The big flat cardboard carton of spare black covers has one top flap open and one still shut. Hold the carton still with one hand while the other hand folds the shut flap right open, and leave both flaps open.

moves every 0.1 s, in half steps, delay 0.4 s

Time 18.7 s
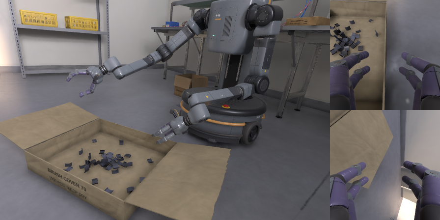C520 R375573532422553467451415480110t522435676i522564677m478564677r478436677e504521625 L511616484431565533544500590101t522560676i522440676m478440676r478558676e645547521

L524462488t500504499m500498500
Rt500499500 L513482495i500499500
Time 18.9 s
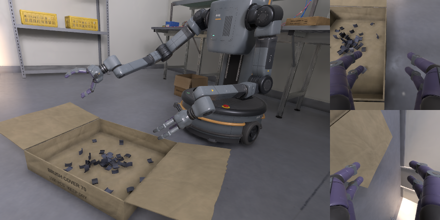C520 R375573532422553467451415480144t522417676i522581677m478581677r478419677e504521625 L515607482431565533544500590134t522575676i522422676m478422676r478576676e650547521

Lt500501500
hold
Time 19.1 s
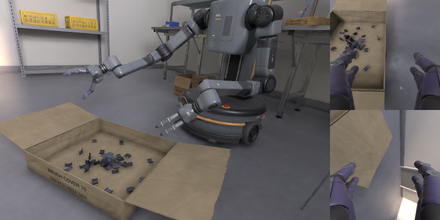C520 R375572532421553467451415480151t522413676i522587676m478587676r478412676e504521625 L520597479431565533544500590151t522586676i522413676m478413676r478587676e653546521

Rt500501500 L500500498
hold
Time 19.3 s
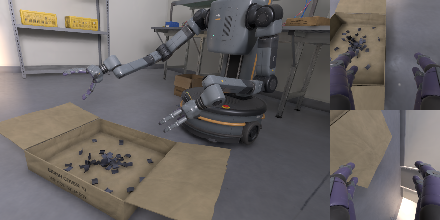C520 R375573532422553467451415480151t522411676i522587676m478587676r478412676e504521625 L522595479431565533544500590151t522588676i522413676m478412676r478588676e654546521

hold
hold
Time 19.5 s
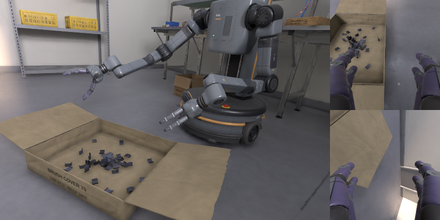C520 R375573532421553467451415480151t522412676i522587676m478587676r478412676e504521625 L522595479432565534544500590151t522589676i522412676m478412676r478588676e654546521

hold
hold
